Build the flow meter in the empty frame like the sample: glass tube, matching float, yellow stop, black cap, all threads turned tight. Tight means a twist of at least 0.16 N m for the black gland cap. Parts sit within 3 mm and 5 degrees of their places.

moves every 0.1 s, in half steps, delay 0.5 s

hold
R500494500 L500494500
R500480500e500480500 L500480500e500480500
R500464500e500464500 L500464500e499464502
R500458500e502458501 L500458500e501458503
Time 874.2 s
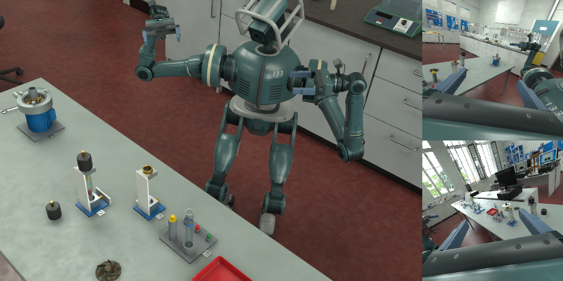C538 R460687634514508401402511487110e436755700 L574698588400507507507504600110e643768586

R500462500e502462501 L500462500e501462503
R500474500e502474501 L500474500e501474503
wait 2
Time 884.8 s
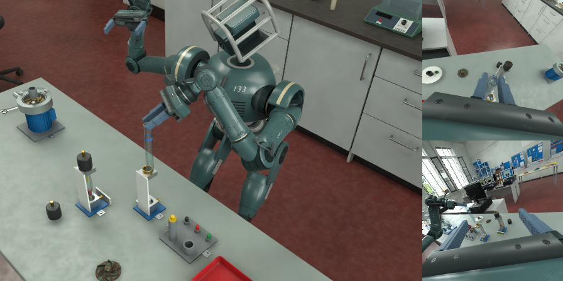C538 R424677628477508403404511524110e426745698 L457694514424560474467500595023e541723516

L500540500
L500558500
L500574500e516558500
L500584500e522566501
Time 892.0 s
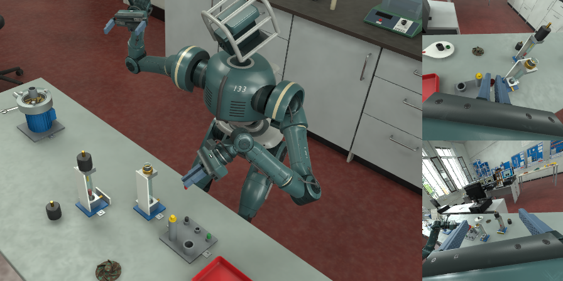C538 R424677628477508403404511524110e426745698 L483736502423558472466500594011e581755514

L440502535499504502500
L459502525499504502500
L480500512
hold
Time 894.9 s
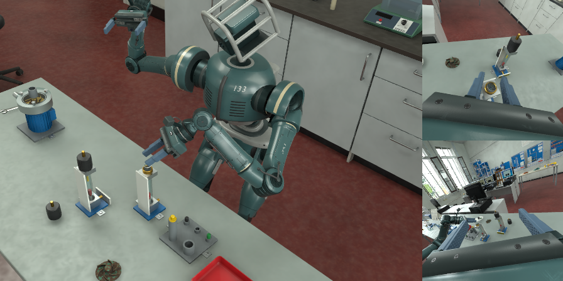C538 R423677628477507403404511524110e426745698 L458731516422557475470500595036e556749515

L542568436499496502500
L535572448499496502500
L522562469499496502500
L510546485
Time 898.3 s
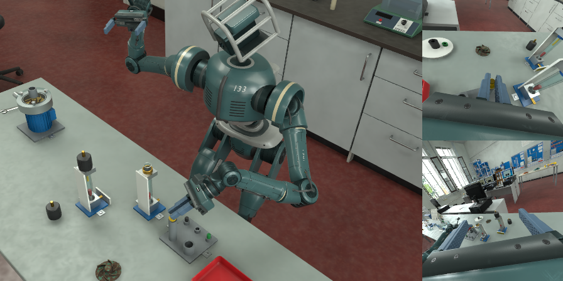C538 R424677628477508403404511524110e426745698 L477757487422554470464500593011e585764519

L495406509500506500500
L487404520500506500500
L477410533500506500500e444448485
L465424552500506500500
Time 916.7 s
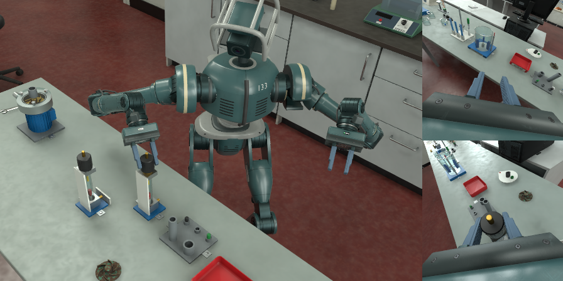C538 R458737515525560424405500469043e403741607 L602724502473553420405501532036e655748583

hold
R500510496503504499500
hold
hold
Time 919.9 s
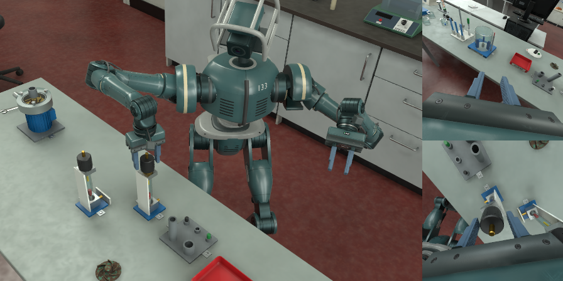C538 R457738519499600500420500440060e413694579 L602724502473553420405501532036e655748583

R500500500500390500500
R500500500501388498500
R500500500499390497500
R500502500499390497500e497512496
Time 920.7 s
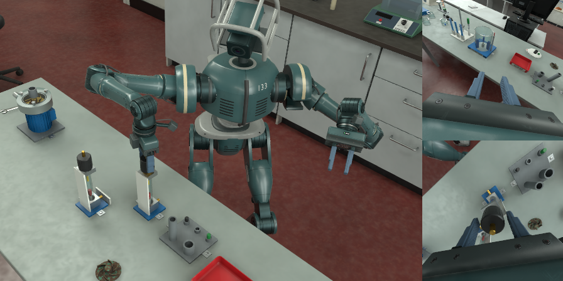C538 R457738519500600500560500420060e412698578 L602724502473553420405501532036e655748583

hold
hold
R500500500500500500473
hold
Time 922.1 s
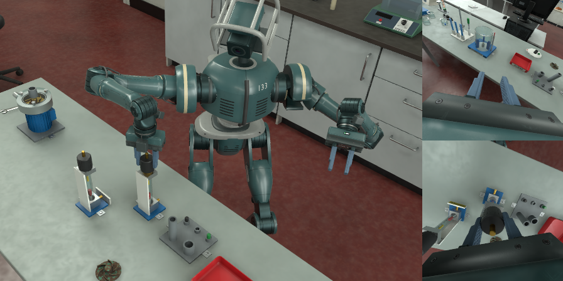C538 R457738519500600500598500480043e412699577 L602724502473553420405500532036e655748583

R497500501500580500500
R497500501502600501500
R497500501501610503500
R497500501501612503500
R497500501502612501500e502494501
R497500501502612501500
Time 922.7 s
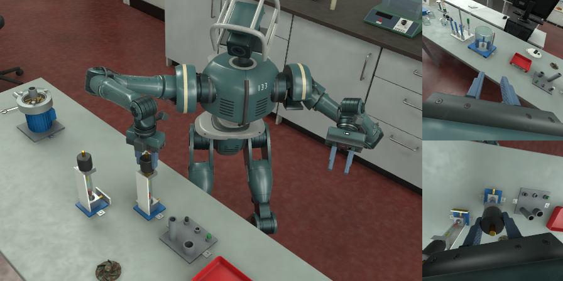C538 R457738519500600500585500448043e412699577 L602724502473553420405500532036e655748583

R497500501504612502500
R497500501504612502500e505492498
R498500499504612502500
R498500499504612502500
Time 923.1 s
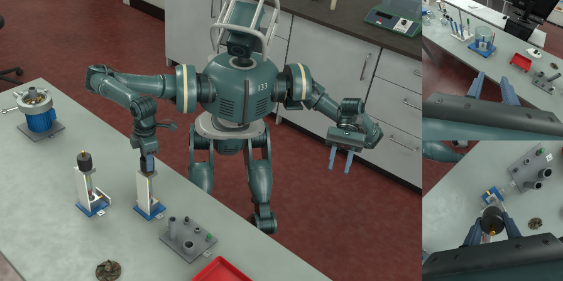C538 R457738519500600499522499402043e412697578 L602724502473553420405500532036e655748583

R498500499504612502500e504490497
R498500499504612500500
R498500499504612500500
R498500499503612499500
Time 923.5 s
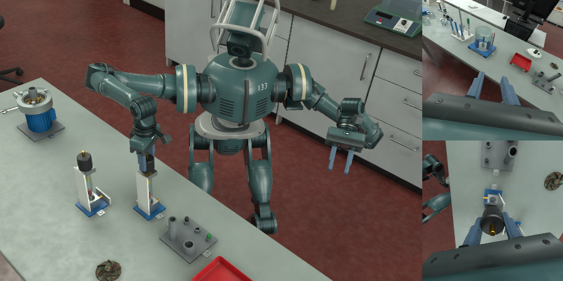C538 R457738519500600499444499417043e413696579 L602724502473553420405501532036e655748583

R496500498503612499500e504492502
R496500498502612501500
R496500498502612501500
R496500498502612501500e504490502
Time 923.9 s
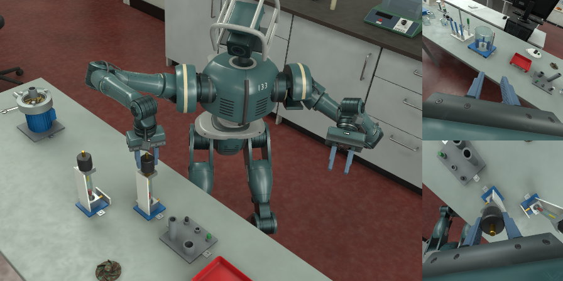C538 R457738519500600499401500484043e413694579 L602724502473553420405500532036e655748583

R496500498502612501500
R496500498502612501500
R496500500503612499500
R496500500503608499500e505488503
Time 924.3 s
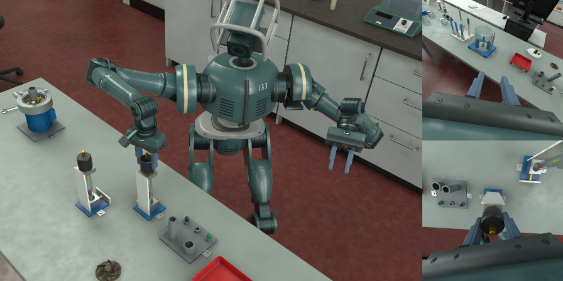C538 R457738519500600499420501561043e414692580 L602724502473553420405500532036e655748583

R496500500504592500500
R496500500503570499512
R496500500503540499500
hold
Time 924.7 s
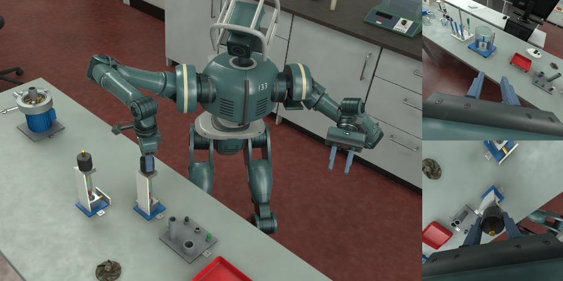C538 R458738519500600499490501599043e415689581 L602724502473553420405500532036e655748583

hold
hold
hold
R500500500500476500500
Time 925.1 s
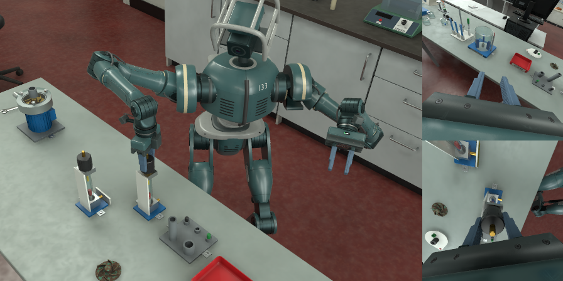C538 R457738519500600499540501592053e416687582 L602724502473553420405501532036e655748583

R500500500500448500500
R500500500500422500500e494516494
R500500500500404500500
R500500500501394498500
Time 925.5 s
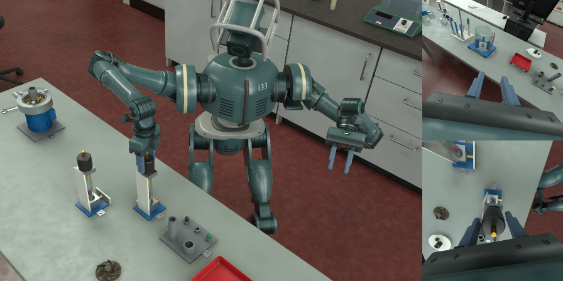C538 R457738519500600500541500591055e416687582 L602724502473553420405501532036e655748583

R502500501499392497500
R502500501498392499500e493518496
R499500502498392499500
R500500500500392500500
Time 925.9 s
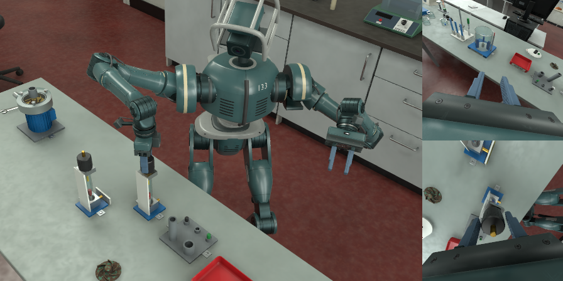C538 R457738519500600500489500599055e415689581 L602724502473553420405501532036e655748583

R500500500500392500500
R500500500500394500500e496512495
R500500500499394497500
R500502500499392497500
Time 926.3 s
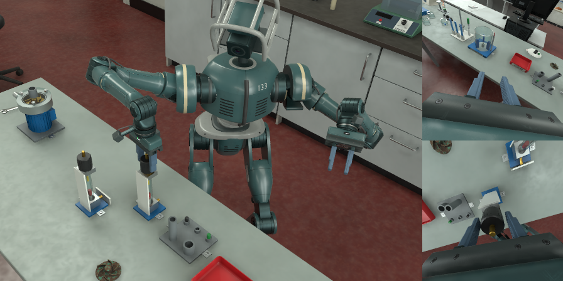C538 R457738519500600500421500562055e414692580 L602724502473553420405501532036e655748583

R500500500500392500500
R500500500500392500500e498512495
R500500500501394498500
R500500500499392497500
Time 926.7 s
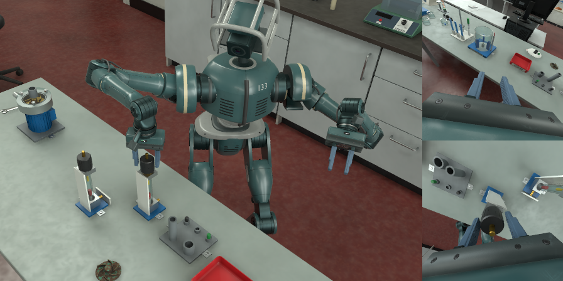C538 R457738519500600500401500487055e413694579 L602724502473553420405501532036e655748583

R500498500498392499500
R500500500500392500500
R500500500501394498500e498510495
R500500500501392498500
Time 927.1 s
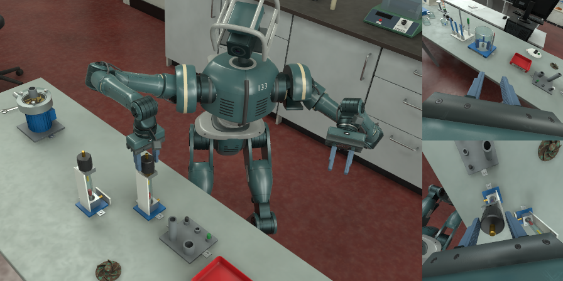C538 R457739519500600501440500420055e413696578 L602724502473553420405501532036e655748583

R500500500498392499500
R502500501498392499500
R500500500501396498500e497510496
R500500500501412498500
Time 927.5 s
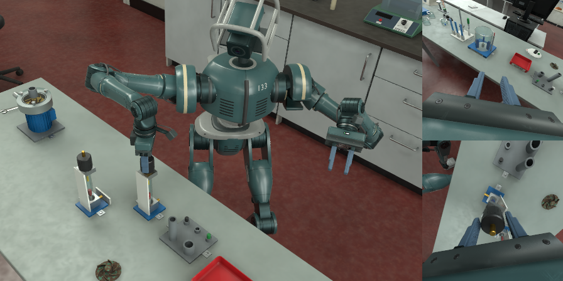C538 R457738519500600500515500401055e413697578 L602724502473553420405500532036e655748583

R500500500500434500500
R500500500500464500500
R500500500500488500500
hold
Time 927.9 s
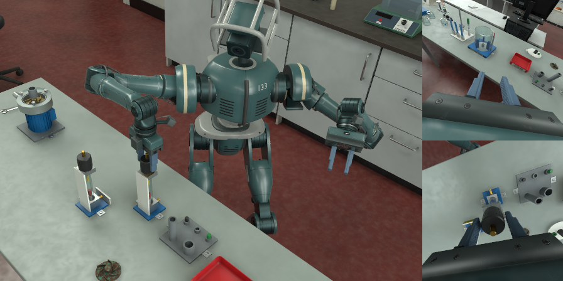C538 R457738519500600500580500441055e412699577 L602724502473553420405500532036e655748583

R500500500500500500479
hold
hold
hold
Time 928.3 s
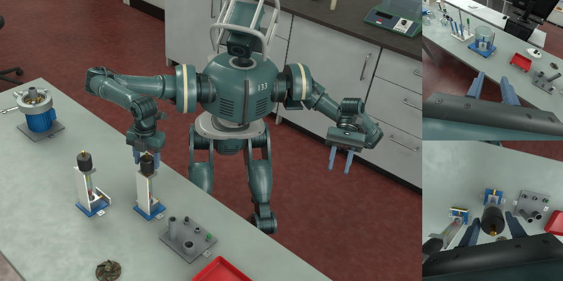C538 R457738519500600500595500468055e412699577 L602724502473553420405501532036e655748583

hold
hold
R499500502499524502500
R499500502499552502500
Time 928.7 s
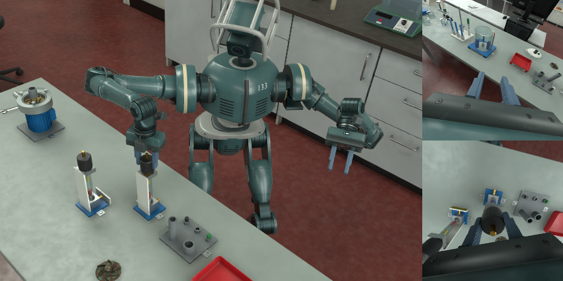C538 R457738519500600500595500468043e412699577 L602724502473553420405500532036e655748583

R499500502501580503500e500500500
R499500502501598503500
R497500501501606503500
R497500501501608503500
R499500502503608504500
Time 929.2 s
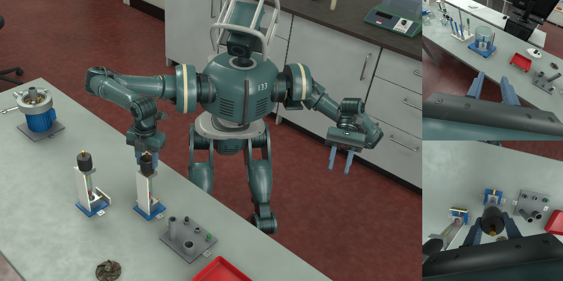C538 R457738519500600500591500457043e412699578 L602724502473553420405501532036e655748583

R499500502503608504500e503494499
R499500502504606502500
R499500502504606502500
R498500504504608502500
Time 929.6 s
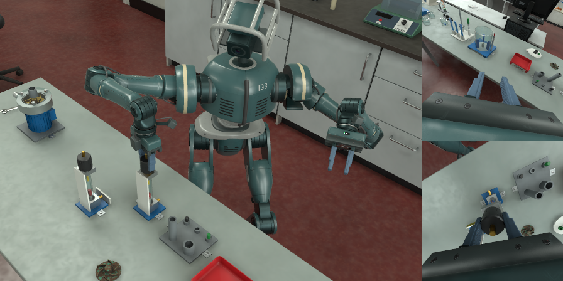C538 R457739519501600499541499409043e412698578 L602724502473553420405500532036e655748583

R498502504504608502500e503492499
R498502504504608500500
R499502502504608500500
R499502502504608500500e505490498
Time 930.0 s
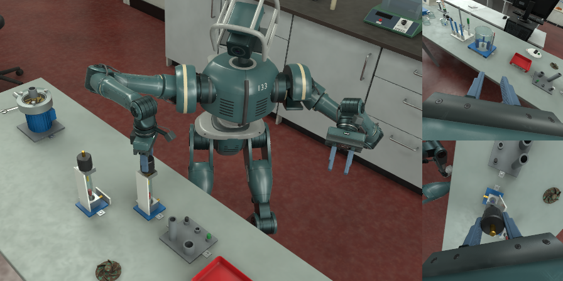C538 R457739519500600499464499407043e412697579 L602724502473553420405501532036e655748583

R499502502504606500500
R501502503504606500500
R501502503503606499500e504492502
R501502503503606499500
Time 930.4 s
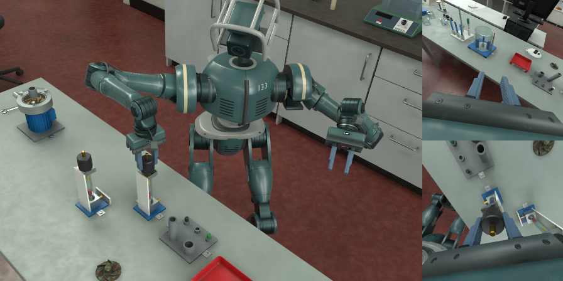C538 R457739519500600498408499460043e413694579 L602724502473553420405500532036e655748583

R501502503503608499500
R501502503503608499500e504490502
R501502503503608499500
R501502503503608499500
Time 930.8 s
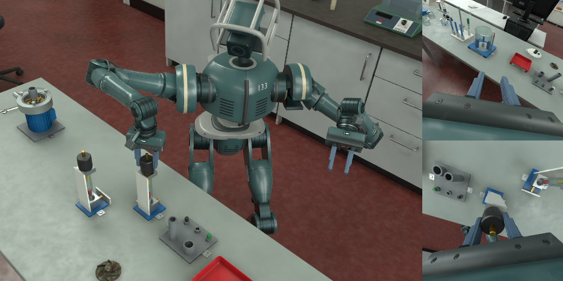C538 R457739519500600499407500537043e414692580 L602724502473553420405501532036e655748583

R501502503503604499500e505490503
R501502503503588499500
R501502503503566499512
R501502503503536499500
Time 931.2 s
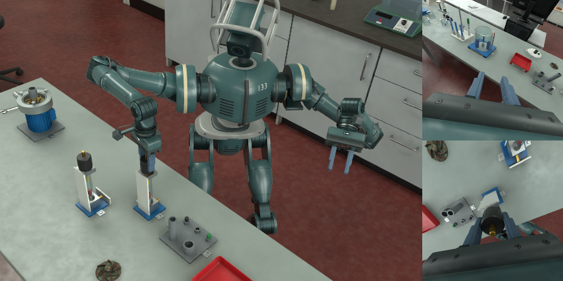C538 R457739519500600499461501592043e414690581 L602724502473553420405500532036e655748583

R500500500501512498500
hold
hold
hold
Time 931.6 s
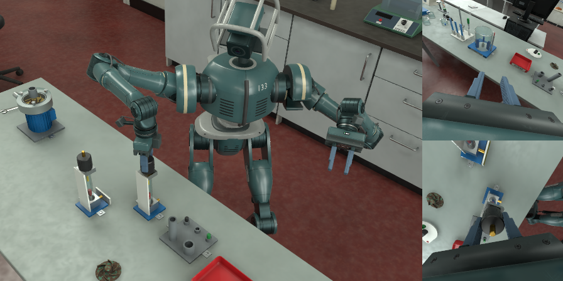C538 R457739519500600499529501596043e415688582 L602724502473553420405501532036e655748583

R500500500500476500500
R500500500500448500500
R500500500500422500500
R500500500498402499500e492518493
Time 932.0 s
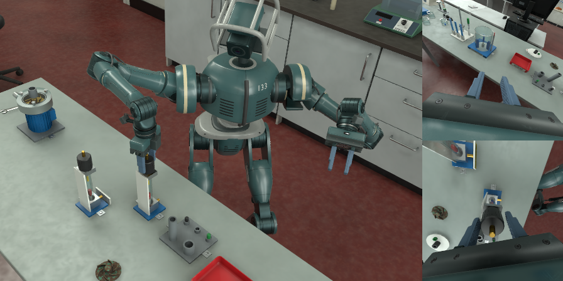C538 R457739519500600500539500592055e415687582 L602724502473553420405501532036e655748583

R500500500499394497500
R500500500501394498500
R500500500500394500500e497514494
R500500500498392499500
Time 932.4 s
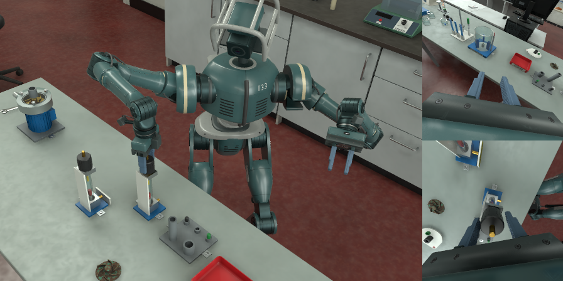C538 R457739519500600500514500599055e415688581 L602724502473553420405501532036e655748583

R500500500498392499500
R500500500500394500500
R500500500500394500500e497514494
R500500500499392497500
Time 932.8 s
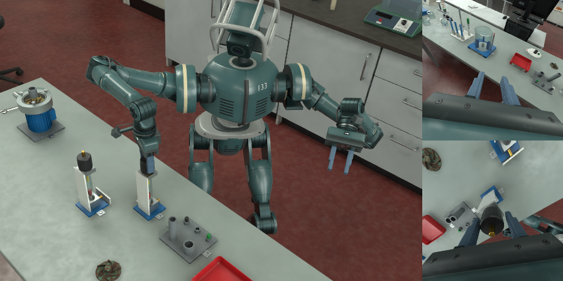C538 R457739519500600500441500581055e414692580 L602724502473553420405501532036e655748583

R500500500499392497500
R500500500500392500500
R500500500500394500500
R500500500501394498500e497510496
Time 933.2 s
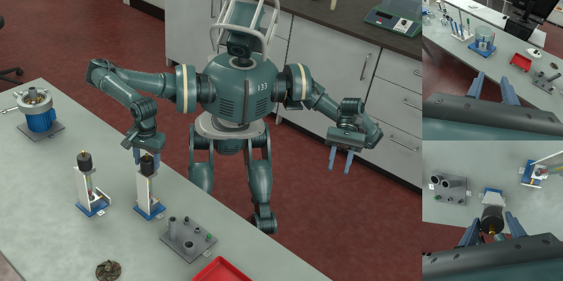C538 R457739519500600500401500515055e413694579 L602724502473553420405501532036e655748583

R500500500499394497500
R498500499499394497500
R500500500498392499500
R500500500500392500500e498510495
